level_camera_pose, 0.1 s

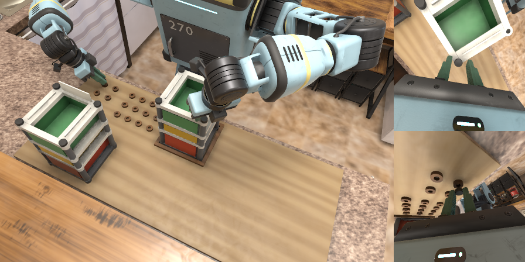R -322 794 758, 46 87 16, -33 0 94, 18. L 49 584 443, -12 94 31, 93 0 36, 33. Base. Camera 845, 4 83 56, 100 -5 0
R419698440546587516467500594018 L512646361488594531593500536033 B500500500

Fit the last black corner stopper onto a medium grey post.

R423688438546587515469500595000 L519641361486596525586500550033
